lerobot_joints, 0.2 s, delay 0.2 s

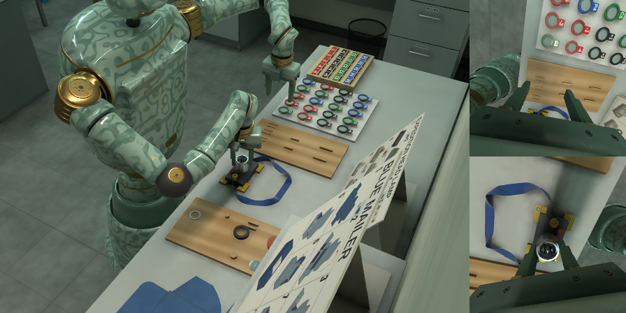R joints 69 6 -76 100 111 -132 -163, 391 35 61, 0 0 -100, -88 -47 0, 40. L joints 103 67 -94 127 125 -108 3, 393 285 152, 0 0 -100, 100 -1 0, 68. Torso joints 299. Base. Camera 898 -881 1049, -37 63 -68, 87 49 -2
{"right_j1.pos": 69.1, "right_j2.pos": 5.8, "right_j3.pos": -75.6, "right_j4.pos": 100.5, "right_j5.pos": 110.7, "right_j6.pos": -132.4, "right_j7.pos": -162.6, "right_grip.pos": 36, "left_j1.pos": 102.9, "left_j2.pos": 67.3, "left_j3.pos": -94.2, "left_j4.pos": 126.9, "left_j5.pos": 125.5, "left_j6.pos": -107.6, "left_j7.pos": 3.2, "left_grip.pos": 62, "t1.pos": 299.0, "forward.pos": 0.0, "left.pos": 0.0, "turn_left.pos": 0.0}

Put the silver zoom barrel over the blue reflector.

{"right_j1.pos": 68.4, "right_j2.pos": 5.8, "right_j3.pos": -75.5, "right_j4.pos": 100.1, "right_j5.pos": 109.8, "right_j6.pos": -132.2, "right_j7.pos": -163.3, "right_grip.pos": 28, "left_j1.pos": 102.9, "left_j2.pos": 67.3, "left_j3.pos": -94.2, "left_j4.pos": 126.9, "left_j5.pos": 125.5, "left_j6.pos": -107.6, "left_j7.pos": 3.1, "left_grip.pos": 62, "t1.pos": 299.0, "forward.pos": 0.1, "left.pos": 0.2, "turn_left.pos": 0.0}
